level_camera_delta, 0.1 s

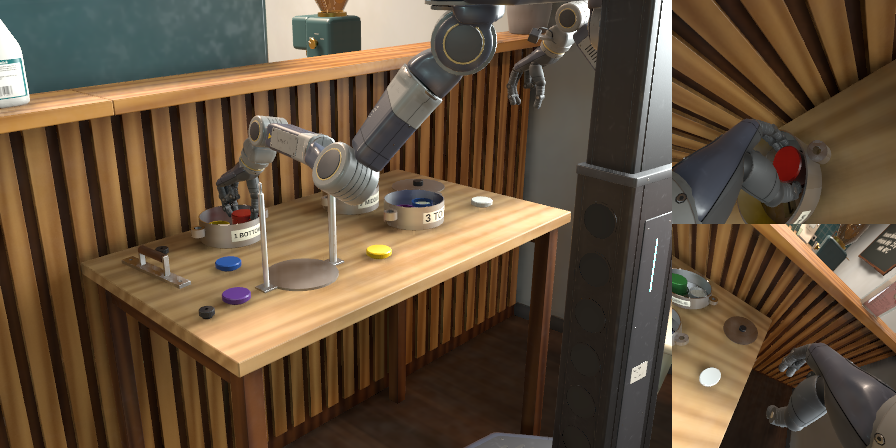R 465 324 1751, 0 100 0, -56 0 83, 53, tips 15 13 124, 24 81 125, 6 81 125, -10 40 66, -22 39 59. L -228 528 1543, -1 100 0, 77 0 -63, 53, tips 15 -13 124, 24 -81 125, 7 -81 126, -10 -43 56, -22 -42 51. Base. Camera 579, -1 34 94, 100 2 0

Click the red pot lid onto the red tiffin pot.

R500500500500500500499t500500500i500500500m500500500r500500500l500500500 L499489500500500500501t500501500i500500500m500500500r500503505l500502504 B500500500
